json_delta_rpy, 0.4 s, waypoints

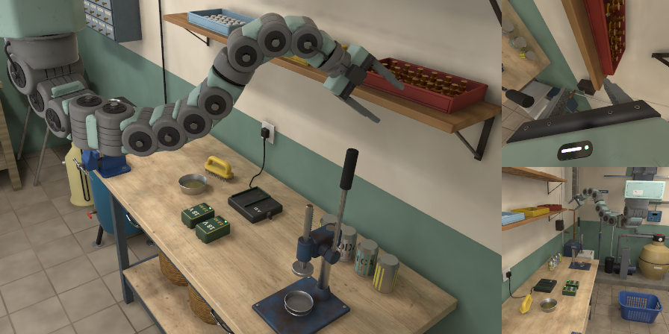R 652 592 1534, 40 71 -58, 10 59 80, 80. Base. Camera 1263 -254 1906, -69 53 -49, 59 81 3

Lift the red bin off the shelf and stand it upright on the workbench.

{"arm": {"position": {"x": -60.5, "y": 47.7, "z": 25.8}, "rotation": {"roll": 11.9, "pitch": 5.0, "yaw": 5.7}}, "base": {"forward": 0.1, "left": 0.0, "turn_left": 0.0}}
